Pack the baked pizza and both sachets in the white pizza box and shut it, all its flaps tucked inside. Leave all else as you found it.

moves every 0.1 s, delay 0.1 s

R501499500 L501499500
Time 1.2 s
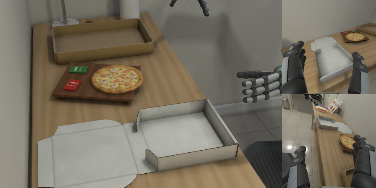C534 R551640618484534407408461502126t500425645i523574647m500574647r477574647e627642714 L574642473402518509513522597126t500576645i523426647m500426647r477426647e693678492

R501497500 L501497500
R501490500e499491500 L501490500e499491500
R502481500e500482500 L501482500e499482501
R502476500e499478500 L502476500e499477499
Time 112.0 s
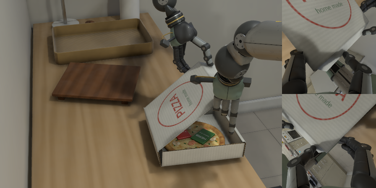C534 R546648508546581463440559553069t500455645i523535645m500542646r477603629e554562597 L559648466514580559518439578072t500547645i523476643m500457647r477398629e603566373

Ri500477496 Li500499503
Ri500479497 Li500499503
Ri500479497 Li500499502
Ri500481497 Lt500496500i500501502
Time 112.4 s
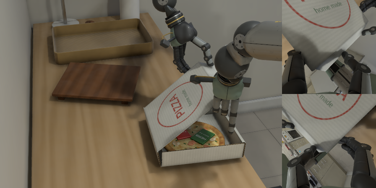C534 R546648508547580463439559553069t500455645i523536646m500542646r477603629e554562596 L559648466515579559518439577069t500544645i523465646m500457647r477398629e603566373

Ri500482498 Lt500497500i500503501
Ri500483498 Li500504501
Ri500484498 Lt500498500
Ri500484498
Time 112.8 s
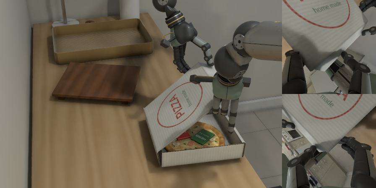C534 R546647508547580463439560552069t500455645i523537647m500542646r477603629e554562596 L559648466515579559519439577068t500543645i523457647m500457647r477398629e603566373

Ri500485498 Lt500499500i500507500
Ri500486498 Li500508500
Ri500487499
Ri500487499 Lt500499500
Ri500488499 Lt500499500i500509500
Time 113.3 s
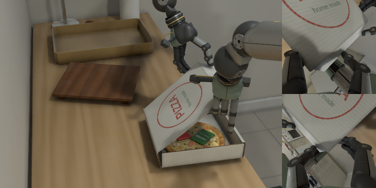C534 R546647507547580463439560552069t500455645i523539647m500542646r477603629e554562596 L559648466515579559519439577068t500543645i523456647m500457647r477398629e602566374

Lt500499500
R502498496498497501500t500502500i500492499m500498500 L501499505499502501500i500503500m500502500
R502500497501494504500t500501500i500497500m500499500 L500501505496500502500t500499500i500501500m500501500
R502501498503492507500t500506500i500494500m500495500r500498502 L500502506493497503500t500490499i500509500m500508500r500503502
R503502498504494509500t500514498i500487498m500490499r500495504 L499502505491494503500t500480497i500517498m500515498r500506505e491490511
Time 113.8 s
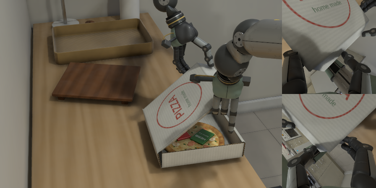C534 R546648507545583467435556551068t500456645i523542647m500542646r477603629e553561595 L559648467513581557518442579068t500544645i523454646m500458647r477398629e602565374

R503502497505498509500t500522496i500480497m500484498r500494505 L499502505490492502500t500475495i500523497m500519497r500506505e491488511
R503502496506504509500r500494505 L499501507490490502500t500480496i500520498m500512498r500506505
R503501494506509510500t500494501i500499500m500505501r500504496e501491495 L499501508489489502500t500485498i500517499m500508499r500506505
R504501493507512510500t500485503i500503501 L498501508489488501500t500497501i500509500m500500501r500507505
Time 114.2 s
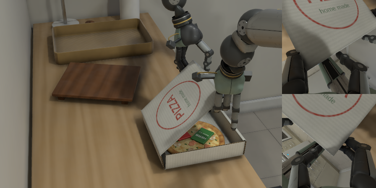C534 R546649506534590474430543557035t500474642i523532645m500527645r477597634e553557591 L558650468504588547506453588033t500526642i523467645m500475644r477405635e600562377

R504502493508513509500t500486503i500507502 L498501507490488501500t500498501i500507500m500501501r500507504
R502502494508514508500t500493501i500504501 L497502505491489500500t500509503i500496502m500493502r500491492
R501502494508514507500 L498501503492490500500t500512502i500492502m500491502r500488491
R501501496505508505500 L499500502t500514501i500489501m500488501r500488491
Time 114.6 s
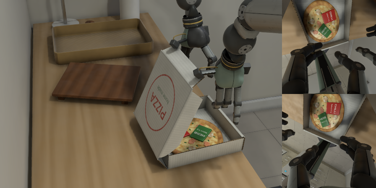C534 R547651504517596480439526575059t500461645i523538647m500538647r477602629e552554588 L556651471497594535490465593035t500526644i523473646m500474646r477406636e594558383

R502499499501502502500 L501499501498499500500t500511500i500491500m500490500
Lt500507500r500499499
Lm500497500r500498498
hold
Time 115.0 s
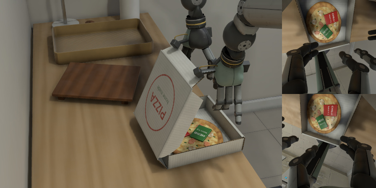C534 R547651503513597482442523578060t500460645i523538647m500538647r477602629e552553585 L556651471496595532488468594058t500538644i523463646m500463646r477400631e592556386

hold
L502499499
R502500500
hold
hold
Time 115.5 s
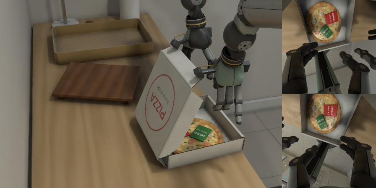C534 R547651503513597481442523578060t500460645i523538647m500538647r477602629e552553585 L556651471496595532488468594059t500539645i523462646m500462646r477400631e593556386

R501499500
L501499500t500501500i500499500m500499500
L500493494501500504500t500505500i500495500m500496500
L499486487503501508500t500506500m500495500
L499478479505502512500
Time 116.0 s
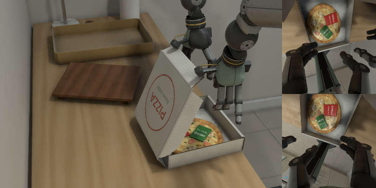C534 R547651503514597481442523578060t500460645i523538647m500538647r477602629e552553585 L556649469492594533489467594063t500541645i523460646m500460646r477400631e594556384

L498474473506503515500
L493473472508505515500
L489475474511509513500
L483478478513513511500
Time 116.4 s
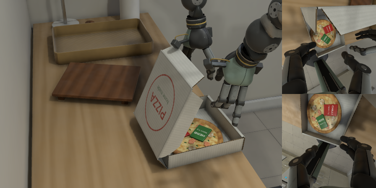C534 R547651503513597481442523578060t500460645i523538647m500538647r477602629e552553585 L553637458476586544504455589069t500544645i523458646m500458646r477400631e612558370

L478479480514516510500r500497497
L472482484512515508500
L466484488509512508500e493503502
L467489497506507506500e484497507
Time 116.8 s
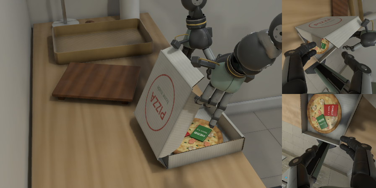C534 R547651503513597482442523578060t500460645i523538647m500538647r477602629e552553585 L542629450477573564529442576069t500545645i523458646m500457646r477400631e623565362

L471494505503501505500e482501507
L480500513502496504500e485503506
L488504519501492503500e487503506
L492505520501491502500
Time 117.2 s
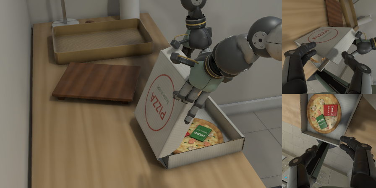C534 R547651503513597482442523578060t500460645i523538647m500538647r477602629e552553585 L530627453472568568533440573069t500545645i523458646m500457646r477400631e617565365

L494503518500493501500
L497502511500495501500
hold
hold
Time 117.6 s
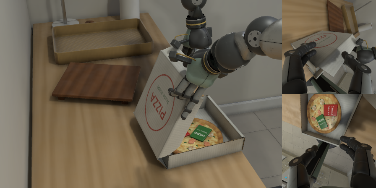C534 R547651503513597481442523578060t500460645i523538647m500538647r477602629e552553585 L527629459465567565527440576069t500545645i523458646m500457646r477400631e613566367

hold
Rt500499500m500501500 L503500501502498501500
R502499501500501501500t500495500i500504500m500505500 L504501503504495501500
R503500503500505504500t500494500i500505500m500506500 L505501503505494501500
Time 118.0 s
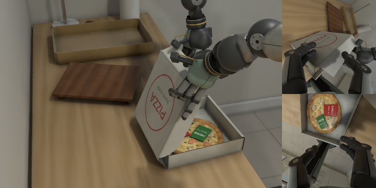C534 R547651503513597481442523578060t500460645i523539647m500538647r477602629e552553585 L528629459463565566525439575069t500545645i523458646m500457646r477400631e614567366

R505502504500511509500 L505500503505494501500
R507503506500515513500 L504500503503496501500
R507504507500517515500
R503510507501517516500
